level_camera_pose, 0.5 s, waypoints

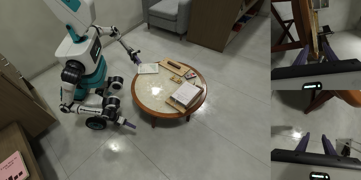R -175 1042 486, 57 82 -4, 68 -50 -54, 50. L -82 942 1100, 43 0 -90, 0 -100 0, 58. Base. Camera 1364, -11 77 63, 99 14 0
R456760371557582496568450446050 L479736525543500410500400500058 B500500500

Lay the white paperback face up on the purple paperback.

L481736522543500410500400500018
